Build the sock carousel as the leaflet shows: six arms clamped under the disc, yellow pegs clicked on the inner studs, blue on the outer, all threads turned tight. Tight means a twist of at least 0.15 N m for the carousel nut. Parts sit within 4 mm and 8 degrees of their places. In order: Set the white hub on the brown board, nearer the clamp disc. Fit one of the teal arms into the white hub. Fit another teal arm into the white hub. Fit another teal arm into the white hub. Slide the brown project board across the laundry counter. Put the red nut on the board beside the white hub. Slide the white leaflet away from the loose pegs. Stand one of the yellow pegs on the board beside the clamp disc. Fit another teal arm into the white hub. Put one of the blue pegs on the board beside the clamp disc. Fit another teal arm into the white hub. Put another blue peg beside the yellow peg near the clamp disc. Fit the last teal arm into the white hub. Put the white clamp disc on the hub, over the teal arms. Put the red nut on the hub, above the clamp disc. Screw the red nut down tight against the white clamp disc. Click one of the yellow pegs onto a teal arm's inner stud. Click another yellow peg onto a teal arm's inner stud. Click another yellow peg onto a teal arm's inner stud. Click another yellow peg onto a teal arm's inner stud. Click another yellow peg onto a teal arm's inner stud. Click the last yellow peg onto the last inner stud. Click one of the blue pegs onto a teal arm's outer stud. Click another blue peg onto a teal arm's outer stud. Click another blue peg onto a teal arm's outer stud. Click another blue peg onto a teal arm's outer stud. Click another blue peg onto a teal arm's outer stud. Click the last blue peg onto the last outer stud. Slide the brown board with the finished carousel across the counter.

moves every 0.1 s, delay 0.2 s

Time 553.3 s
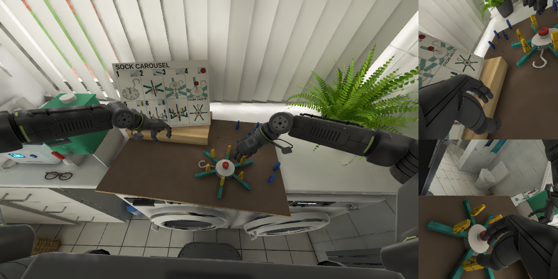C550 R537618326498599512403502475024t512521605i520558605m505558605r492534556l482533550e613559280 L450614350500600500427500432036t512485604i520437605m506436605r492466555l482467550e386545282 E502549

R554508475493522501500
R540511481494516501500
R524509488496510500500
hold
hold
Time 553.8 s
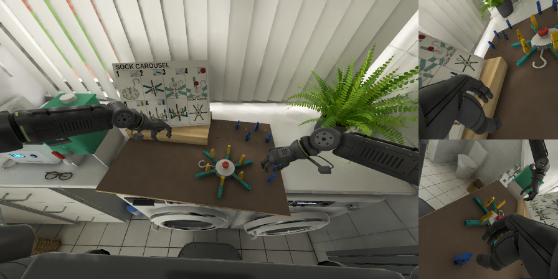C550 R562620315500600502400499509024t512521605i520558605m505558605r492534556l482533550e626556257 L450614351500600500427500432036t512485604i520437605m506436605r492466555l482467550e386545283 E502549

hold
hold
R499503498
R498508497
R498514497501499500500
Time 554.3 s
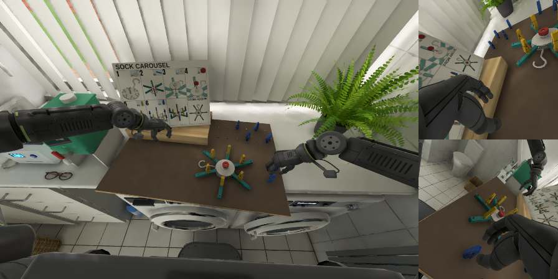C550 R565622314500600500401500513024t512521605i520558605m505558605r492534556l482533550e627556254 L450614350500600500427500432036t512485604i520437605m506436605r492466555l482467550e387545283 E502549

R498518497
R499521498
R499523498
R500522499
R500519499t500503500i500497500m500497500
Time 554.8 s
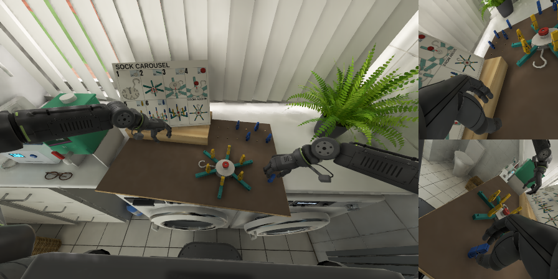C550 R564628313500600501401500512024t512521605i520558605m505558605r492534556l482533550e627558255 L450614350500600500427500432036t512485604i520437605m506436605r492466555l482467550e386545283 E502549

R500514499t500506500i500495500m500495500
R500509499i500495500m500495500
Rt500505500i500494500m500494500
Rt500505500i500494500m500494500
Rt500505500i500494500m500494500
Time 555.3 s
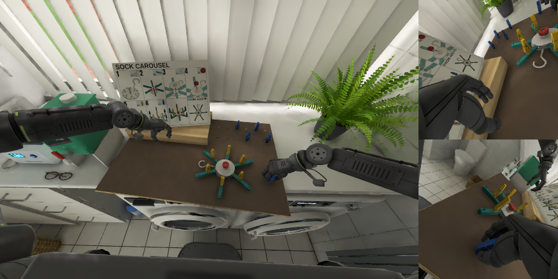C550 R564635313500600501401500512014t512526605i520553605m505553605r492534556l482533550e626560257 L450614350500600500427500432036t512485604i520437605m506436605r492466555l482467550e386545283 E502549

Rt500502500i500494500m500494500
R500500499t501506498i499497499m500498498r500500499
Rt501512496i499496498m499496497r500500498l500500498
Rt502517494i498495497m499495496r500500497
Rt502515495l501500498
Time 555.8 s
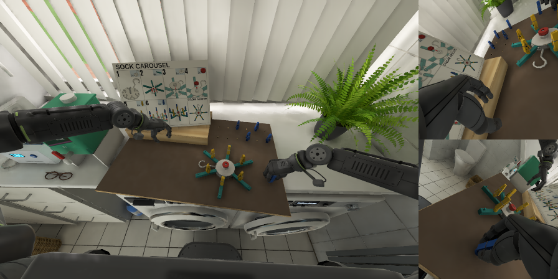C550 R565635313500600501401500512007t513528605i520548606m506548606r492534555l482533550e626560257 L450614350500600500427500432036t512485604i520437605m506436605r492466555l482467550e387545283 E502549

Ri499492497m500493497r500500498l501501498
Rt501514495r500500498
Ri499492497r500500498l500500498
hold
R499500499r500500498l500500498
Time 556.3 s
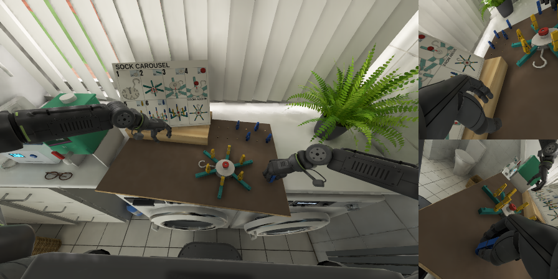C550 R565635313500600501401500512006t513530605i521548605m506549605r492534552l483534547e626561257 L450614350500600500427500432036t512485604i520437605m506436605r492466555l482467550e386545283 E502549

hold
Rt502514495r500500498l500501498
R499499499
hold
Rr500501499l500501499
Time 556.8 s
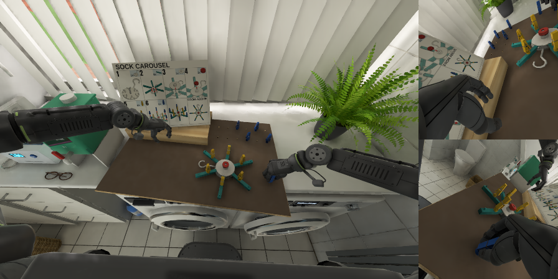C550 R564635313500600501401500512006t512530604i520548605m506549605r492533549l482534544e626561257 L450614350500600500427500432036t512485604i520437605m506436605r492466555l482467550e386545283 E502549

hold
R500495499
R500487499
R499479500500501500500r500501499
R498473501500503500500
R495473506500510500500
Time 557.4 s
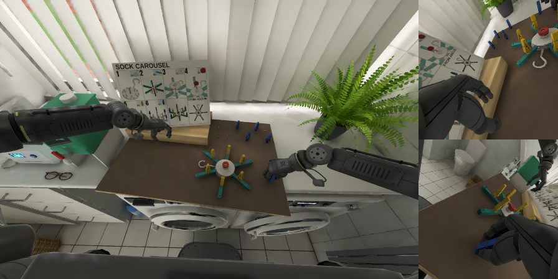C550 R564634313500600501401500512006t512530604i520548605m506549605r492534548l482535543e626560257 L450614350500600500427500432036t512485604i520437605m506436605r492466555l482467550e386545283 E502549

R490477513500521500500
R484483522499533500500r499501500e498494508
R478490529499545500500e495496516
R474493535500552500500e491499525
R471495538501557501500e486505533
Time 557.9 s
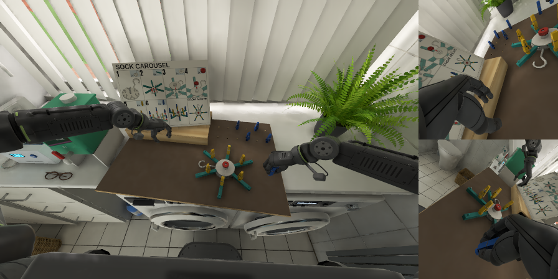C550 R562625317501600500405501532006t512530604i520548605m506549605r492535547l482535543e626558256 L450614351500600500427500432036t512485604i520437605m506436605r492466555l482467550e386545283 E502549

R471497537502555501500e482511538
R474500534503550501500e478515540
R479506528503540501500e479516535
R486512519503527501500
R492514510502516500500
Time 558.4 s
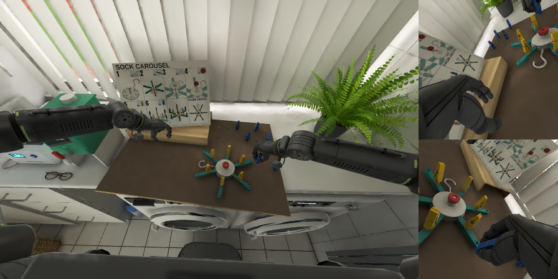C550 R551624331501600497451503587006t512530604i520548605m506549605r491536547l482535543e621560269 L450614350500600500427500432036t512485604i520437605m506436605r492466555l482467550e387545283 E502549

R497510503
R499504500501503500500
hold
hold
hold
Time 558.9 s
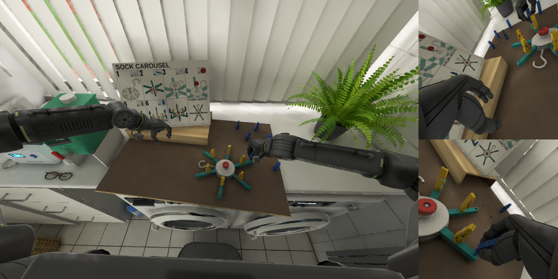C550 R548628337500600499474501597006t512530604i520548605m506549605r491536547l482535543e616564275 L450614350500600500427500432036t512485604i520437605m506436605r492466555l482467550e387545282 E502549

R501500499501501500500
R502501498501503500500
R503503498501504500500t503515495
R502505498
R501506498
R500507499
